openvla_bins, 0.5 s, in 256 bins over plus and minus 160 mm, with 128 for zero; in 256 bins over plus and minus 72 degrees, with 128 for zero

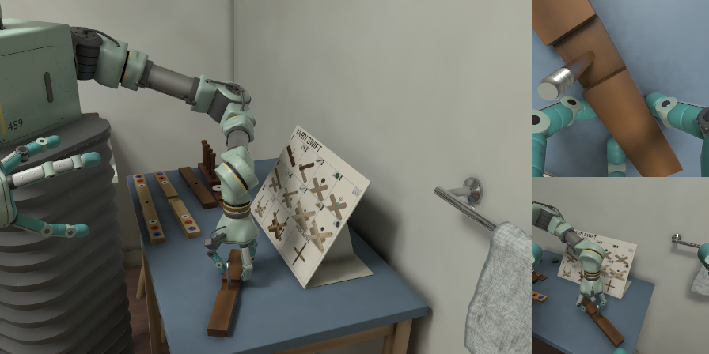R -278 1 726, 75 -19 63, 58 66 -48, 142, tips 0 -82 147, 71 41 147, -71 41 147. L -65 214 1158, -1 91 41, -100 -5 8, 43, tips 0 33 146, 22 -17 145, -22 -17 145. Base. Camera 1477, 2 -91 -42

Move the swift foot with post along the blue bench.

128 128 128 128 128 128 255 128 128 128 128 128 128 128 128 128 128 130 128 127 131 129 50 128 130 129 129 127 129 127 127 129 128 128 128
